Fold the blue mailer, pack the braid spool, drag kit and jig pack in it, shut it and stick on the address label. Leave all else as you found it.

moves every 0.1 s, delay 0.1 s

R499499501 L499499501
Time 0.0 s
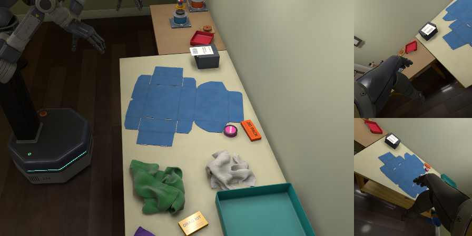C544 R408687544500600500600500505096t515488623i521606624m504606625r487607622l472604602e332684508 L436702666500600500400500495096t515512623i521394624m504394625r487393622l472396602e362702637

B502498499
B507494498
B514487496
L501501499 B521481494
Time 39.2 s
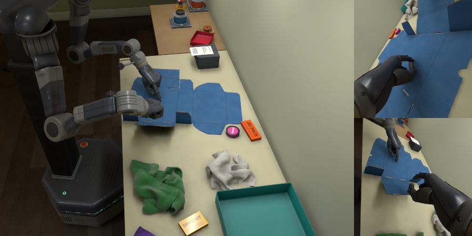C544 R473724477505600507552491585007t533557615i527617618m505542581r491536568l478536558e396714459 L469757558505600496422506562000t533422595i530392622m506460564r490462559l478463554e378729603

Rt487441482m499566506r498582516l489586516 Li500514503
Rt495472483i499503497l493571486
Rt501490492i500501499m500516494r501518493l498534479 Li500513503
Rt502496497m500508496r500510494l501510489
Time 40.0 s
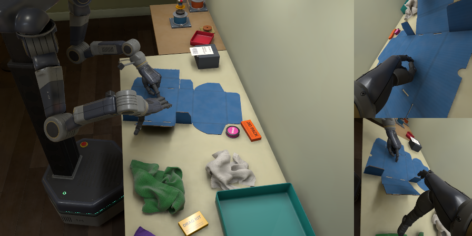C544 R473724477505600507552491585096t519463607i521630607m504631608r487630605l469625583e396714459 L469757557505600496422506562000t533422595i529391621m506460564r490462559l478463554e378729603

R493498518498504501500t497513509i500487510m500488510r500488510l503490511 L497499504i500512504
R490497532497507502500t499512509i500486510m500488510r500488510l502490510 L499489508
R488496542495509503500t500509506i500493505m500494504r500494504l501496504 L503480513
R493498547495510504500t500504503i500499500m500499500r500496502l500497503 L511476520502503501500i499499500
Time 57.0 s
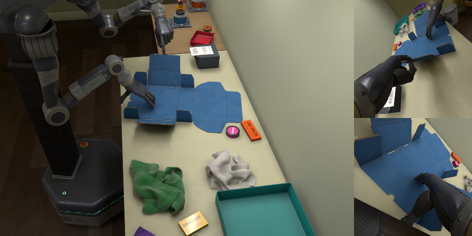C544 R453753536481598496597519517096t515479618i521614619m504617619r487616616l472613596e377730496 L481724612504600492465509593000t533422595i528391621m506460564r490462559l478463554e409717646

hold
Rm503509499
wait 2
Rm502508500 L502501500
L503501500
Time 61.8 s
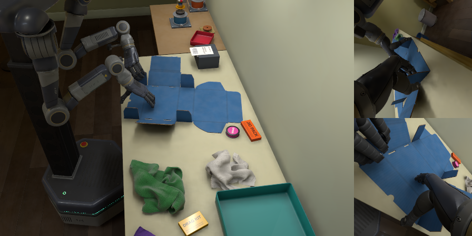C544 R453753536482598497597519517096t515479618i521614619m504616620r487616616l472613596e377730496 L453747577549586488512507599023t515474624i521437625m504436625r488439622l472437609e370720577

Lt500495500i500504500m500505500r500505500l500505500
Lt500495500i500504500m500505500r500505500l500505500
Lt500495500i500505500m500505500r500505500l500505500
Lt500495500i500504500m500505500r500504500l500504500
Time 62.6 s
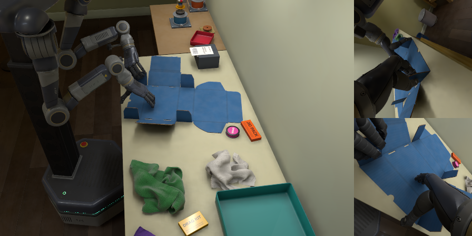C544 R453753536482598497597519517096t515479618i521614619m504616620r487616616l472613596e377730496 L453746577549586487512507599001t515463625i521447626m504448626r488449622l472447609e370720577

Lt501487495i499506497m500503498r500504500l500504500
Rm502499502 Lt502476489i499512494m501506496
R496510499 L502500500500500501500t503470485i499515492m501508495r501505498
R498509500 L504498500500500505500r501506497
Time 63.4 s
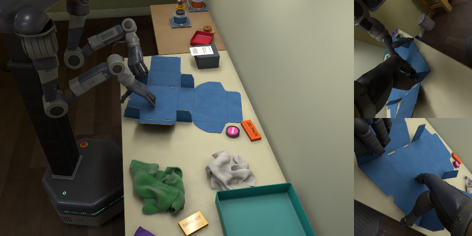C544 R454752537481598496596520517096t515479618i521614619m504614620r487616616l472613596e374730508 L455745577533594489511508599000t516461624i521449625m504449625r487451622l472451609e377726587

Rm501502501 L510497499501499515500e533506579
L508498499501499515500e534496579
L507498499501499516500r502506497l501502499e538488565
Rm502501501 L514498497501499521500e553481551
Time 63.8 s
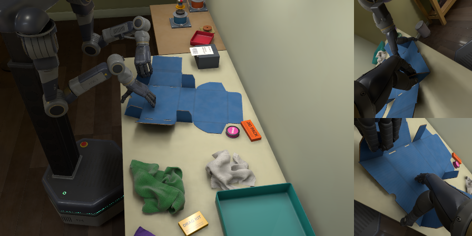C544 R454752537480598496596520517096t515479618i521614619m503616620r487616616l472613596e373730509 L458744577511599491510508599000t516462624i521449625m504450625r487451622l472451609e391729621

Rt500503502i500496503m502498503r500497502l500497502 L521499497502499528500
R497508499t500511506i500488506m501488506r500488505l500490507 L525501496502499532500m501506497r501504498l500500501
R498508499i500486506r500488505l500490507 L525504496502498531500
R499508500499499506500t500512504i500486503m501487504r500489503l500491506 L522506496502498521500
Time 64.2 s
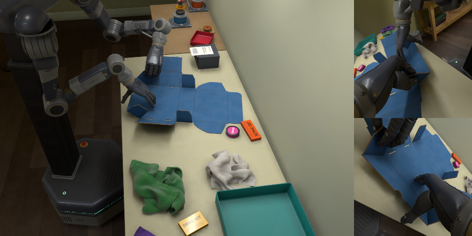C544 R454752537481598496597520517096t515485622i521607623m503614621r487609620l472607601e373729510 L465743576470595494506508599000t516462624i521449625m505450624r488451622l472451609e417719638

R500507500499500508500t500511502i500491501m501487504r500490501l501492505 L518508496501499509500l501501499
R501507500499500509500t500508501i500488500m501489503r500487500l501491504 L515510497
R502506500499499510500t500503500i500488500r500487500l500492504 L513511498
R503507501499499510500t500501500i500489500r500487500l500493503 L511512499
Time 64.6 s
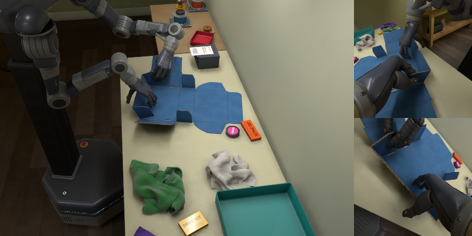C544 R456752537477597495596523517087t515498625i521592626m503608622r487594621l473595607e374728520 L472744575456590495505508600000t517461624i521449625m505449625r488449622l473452609e431712636

R505507501499500510500t500509500i500490500r500488500l500489502 L509512499
R504508501499500510500t500511500i500495500m501494503r500495500l500492501 L506511498
R504509500499499510500t500510500i500496500m501488503r500496500e516489525 L503509499500500499500t500471486i498514493m499508496r501507496
R504509500499499510500t500510500m501485503l500498500e516488525
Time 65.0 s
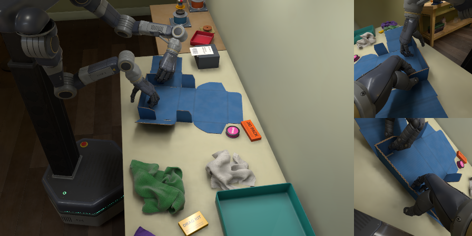C544 R459751538471595494594530516068t515506625i521581625m503598623r487582621l472584609e379725531 L475747575456590495504508600000t518461624i521449625m505449625r488449622l473452609e433711635

R503509500499500510500t500503500m501486502e516488523
R501510500499500510500t500503500m501487502e516489520
R501509499499499509500t500502500m500495502l500499500e516489517
R500508499499499509500t500500499i500501500m500501501e515489515
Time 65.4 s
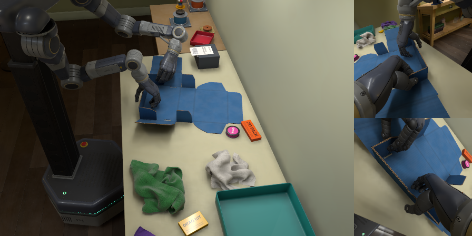C544 R462752539463593493591537516052t515512625i520576625m504581624r487580621l472582609e385720541 L476748575456590495505508600000t516461624i517449624m503449625r488450622l473452609e434711634

R499508499499499509500t501508499i500499500m500501501e513490513 Lt500472487i503515494r501506497
R498507499t500501500i501505501m500501502
Ri501506501
R496507498i501508502 Lt498472486i495513494
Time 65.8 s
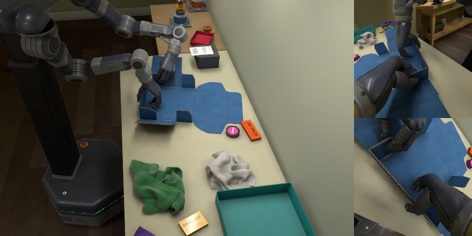C544 R464752539458590492589543516046t515514624i520574624m504577623r487580621l472582609e390716546 L476748575457590495504508600000t518461624i525449625m503449625r488450622l473452609e434711635

Ri501509502
Ri501510502m500504503 L499500499500500500500
Ri502512501 Li500515493
Rt500502500i502512501m501504503
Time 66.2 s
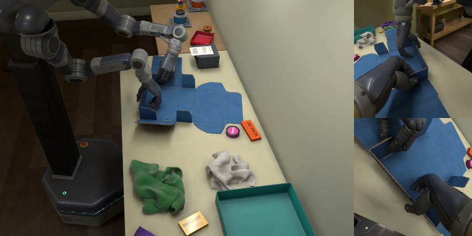C544 R463752539458591492589542516048t515513624i520574625m504577624r487580621l472582609e390716546 L476747575456590495504508600000t517461624i519449625m503449625r488450622l473452609e434711634

Ri502514501m501505503
Lt497472486i496513493m502508495
Ri502515501m500506503
R496508499500500504500t499502500i502516501 L500500499500500500500
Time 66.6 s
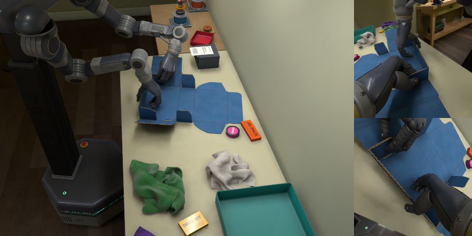C544 R463752539459591492589542516048t516514625i521574625m504578625r487580621l472582609e389716546 L476748575456590495504508600000t517461624i520449625m504449625r488450622l473452609e434711634

Ri502517500
Ri502518500m500506502
hold
Ri502519500 Lt499475489i502514494m500507496
L500501499t498488496i501506498m500503499r500502499
Ri502520499m500506502 L499503499500499498500t500501500i500499500m500499500r500499500
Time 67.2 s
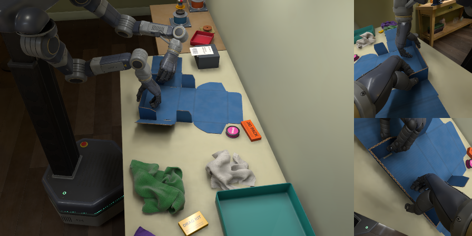C544 R463751539458590492589543516048t515515625i521576625m504579625r487580621l472582609e390716546 L476747575456589495505508600000t517461624i517449624m504449625r488450622l473452609e434710634

L498503499t500501500i500498500m500498500r500498500l500498500
Ri501521499m499506502 Lt500502500i499497500m500497500r500497500l500496500
Lt500503500i499496500m500496500r500496500l500495500
Ri501521500m499507503 L499502500t499509500i500489501m501488500r501490500l498486501
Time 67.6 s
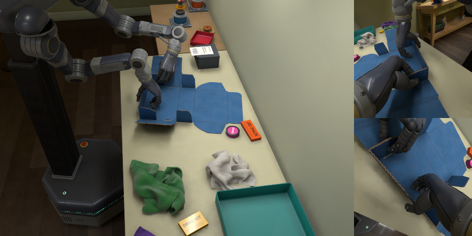C544 R463752539458590492589543516049t515515625i521577625m504579625r487580621l472582609e390716546 L475748574457590495504508600002t517464624i517446625m504446625r487447622l473449609e433711634

Lt499516500i501487500m500486500r500480500l499479501
Rt499501499i502522499 Lt499512500i501488500r500484500
Lt499507500i502490500m500492500r500491500
Ri502522499m500506502 Li503494501m500494500r500497500l501495499
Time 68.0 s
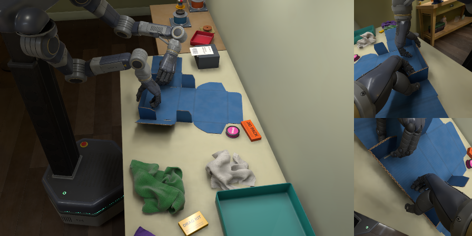C544 R463751539458591492589543516049t515514624i521578625m504579625r487580621l472582609e390716546 L475748575457590494504508600030t516478624i518433625m504432625r488429622l472429610e433711634

Rt500501500 Lm500496500
Ri502523499
Ll500499500
hold
Rm501506502 L500499500
Ri501524499 L500497500
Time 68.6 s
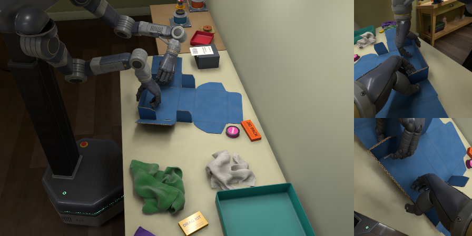C544 R463751539458591492589542516050t515514624i521578625m504580625r487580621l472582609e390716546 L475748575457590495504508600036t515479624i521428626m504428625r488427622l473425609e433711634

L500488499
Rt499501501 L501476499t500498500i500503500m500502500r500502500l500502500
L506467499500500497500t500496500m500501500r500504500l500504500
Ri501524498 L514463499500500492500t500499500r500502500l500501500
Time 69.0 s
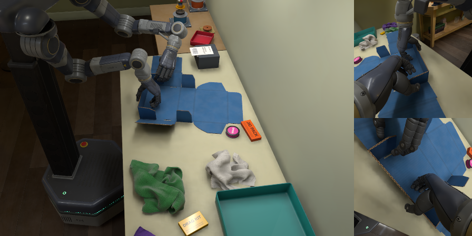C544 R463751539458591492589542516051t515514624i521578625m504580625r487580621l472582609e390716546 L476741575458591495504508600034t515478624i521429626m504428625r488428622l473426609e434711635

L525473499499501484500t500495499i500504499m500502499r500502500l500502500
Ri501524498 L537490499498501476500t501486497i500508498m500505499e508490505
Rt499503500 L544501499497500473500t500501500i500501500m500499500e503495504
Rm501505502 L545505499497500472500t500496499i500502500m500501500e500499502
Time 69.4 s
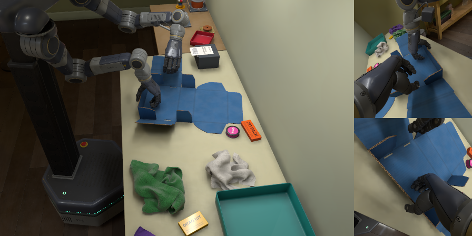C544 R463751539458591492589543516052t515513625i521579625m504580625r487580621l472582609e390716546 L489732574484599493507508599020t516469623i521436624m504432624r488431622l473429609e438706637

R498511499t499503499 L540506499498500474500t499506502i500496501m500500501
R498512499m501504502e501498503 L533505499499500478500
R497513499e500496506 L521503499499500486500
Re500496506 L509502500
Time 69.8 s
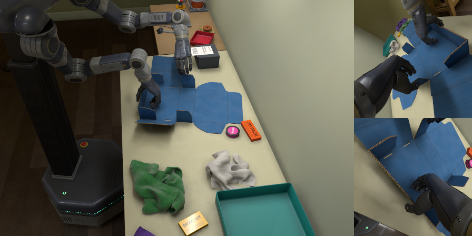C544 R463751539459591493589542516050t515514624i521578625m504579625r487580621l472582609e389716547 L506734574519598490510508599027t515474625i521432625m504431625r488431622l473429609e438706637

R496513499i500525499
hold
hold
Rt500502500
R497514498i501526498
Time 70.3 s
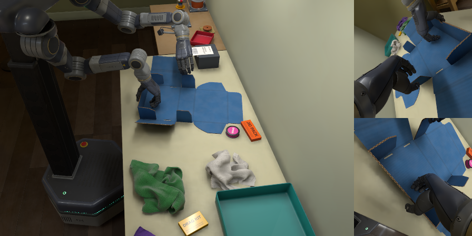C544 R463751539459591493590541516049t515515624i521578625m504579626r487580621l472582609e389714548 L507734574521597490510508599027t515474625i521432625m504432625r488431622l473429609e437706637

L500500499
Rt500502501m500506501 L500500498
hold
Ri502527498
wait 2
R497519499 L505511498
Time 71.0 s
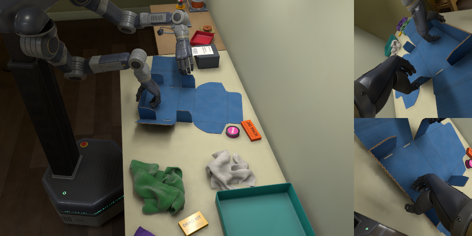C544 R463751539459591493590541517050t515514625i520578625m504579626r487580621l472582609e389714548 L507734574521597490510508599027t515474625i521432625m504432625r488431622l473429609e437707637

R496523500 L509522496500501500500
R496523500i503529498m500507501 L510526495
Rt501503499i503530498 L510524496500501500500t500494500i500504500m500505500r500505500l500504500
L508515498t500493500i500505500r500506500l500505500
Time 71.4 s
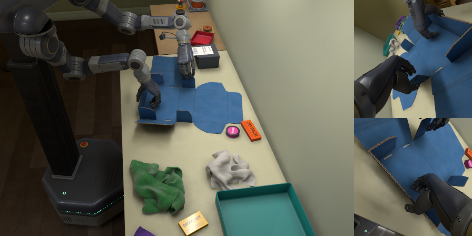C544 R463752539461592494590540516048t515514625i520576625m504577625r487580621l472582609e388715548 L510741572521597489511508599027t515474625i521432625m504432625r488431622l473429609e438707634

Rm500509501 L504506499i500505500m500506500r500506500l500505500
Rt500503500i504532498m501510502 Lt500494500i500505500m500506500r500506500l500505500
Rm501511502 Lt500495500i500505500m500506500r500506500l500505500
Ri504533497 Lt500494500i500505500m500506500r500506500l500505500
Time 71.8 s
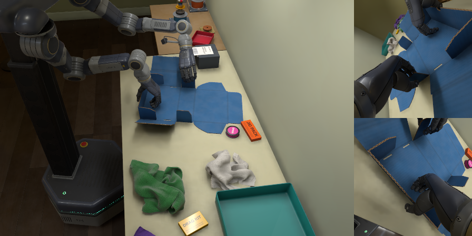C544 R463752539461592494590539516047t515514624i520575624m504577625r487580621l472582609e388715548 L511745572521597489512508599014t515467625i521438625m504438626r488438622l473435609e439707633

Ri504534497m500512502 Lt500494500i500506500m500506500r500506500l500505500
Ri505534497 Lt500494500i500506500m500506500r500506500l500505500
Rm500513502 L502501500500500499500t500495500i500506500m500506500r500505499l500505500
L500500500500500497500t501493498i500503499m500502499r500506499l500507500
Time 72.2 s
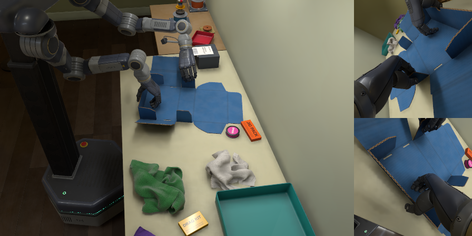C544 R463752539461592494590540516047t515514624i521576624m504577624r487580621l472582609e388715548 L511745572521597489512508599001t515461625i521445626m504445626r488446622l472441609e439707633

Rm500513502 L498500500500500494500t502480492i500508496m500504497r500503499l500506500
Rm500514503 L494500500499500489500t504469485i499512494m501507495r501503498
Rm499514503 L491499501499500484500t504467483i499514493m501508495r501505498
Rm499515503 L487498501499500480500i499515493m501510495r501506497l500501500
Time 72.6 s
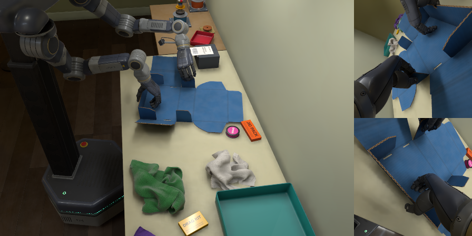C544 R463752539461592494590540516047t515515624i521576624m504577624r487580621l472582609e388715548 L510745572531594489513507599000t515459625i521446625m504446626r487447622l472448609e433711634

L485499500499499478500i500516493l500501500e453526498
Rm499516504 L483501500499499476500t504469485
Rt499502501 L482503500499499475500
Rm499517504 L481504499499499481500
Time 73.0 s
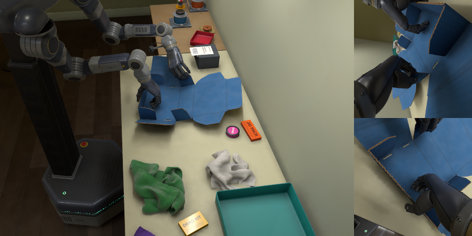C544 R463752539461592494590540516047t515515624i521576624m504577624r487580621l472582609e388715548 L505743573561579488513504599000t515459625i524447625m505447626r487447622l472450609e414722633

Ri505533498 L482505499500499488500
L484507500501499495500
Ri506533498m499518504 L483508500501498500500t505467483m500508496r501503499
Rm498518504 L484510500502498501500
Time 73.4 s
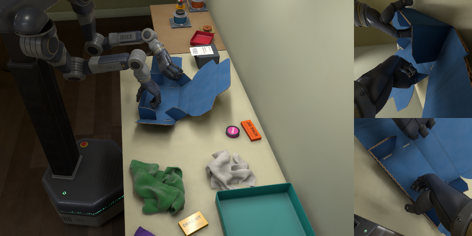C544 R463752539461592493590540516049t515513625i521576624m504578624r487580621l472582609e388715548 L499744573577563490512502599000t514460625i525448625m505447625r487448621l472450609e394729620

Rt500504499 L485512499502499502500
L486514500501499503500
Rm498519503 L488515500501499503500
Ri506533497 L491516500502499502500t509467483i494515492
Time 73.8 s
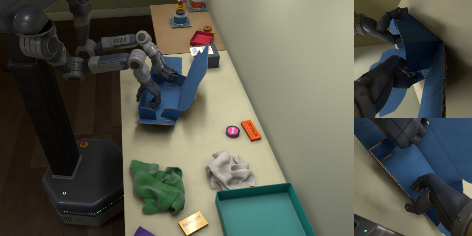C544 R463752539461592493590539516047t515515624i521576624m504578625r487580621l472582609e388715548 L493747573578563493509500600000t513460625i525448625m504447625r488447622l472450609e386730607

L493516500
Rt500501500m498519503 L495517500500499500500t510466483l502501499
L497518501500499498500
Rm497519503 L498517501500499498500t512466483i496515493m500507497
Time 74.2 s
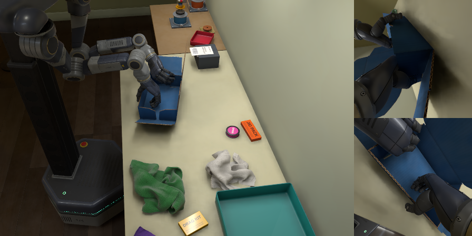C544 R463752539461592493591539516047t515516624i521577624m504578625r487580621l472582609e388715548 L490750573580560495508498600000t512460625i523448625m504447625r488447622l471449609e381729597

R496522500t500500501 L499516501500500499500t507467484i497513494m500508496l501501500e494496485
hold
Ri507532497 L500516501
Rt500501500
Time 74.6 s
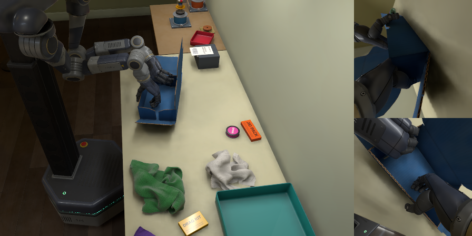C544 R463752539461592493591539516049t515514625i521577624m504579625r487580621l472582609e388715548 L489751573581558496507497600000t511460625i521448625m503447625r488447622l471449609e379727593

hold
Rt500501499
R497521500
R499513500499500507500 L502513501499501497500
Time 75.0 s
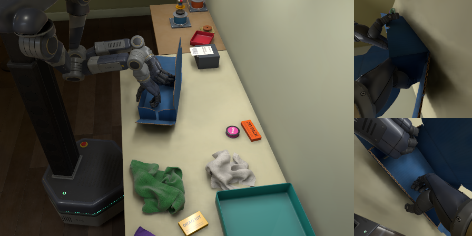C544 R463752539462592493591539516049t515514624i521577624m504579625r487580621l472582609e388715548 L489751573580559496506497600000t511460625i522448625m503448625r488447622l472448609e379728593

R500503500i507531497 L502512501499501496500
R502495500499501504500e508489512 L502511501
R504487500499501501500t500495501i505528495m497519501r500505500l500505500e506485516
R502477501500501498500t500494500i503516496m499514499e503486514
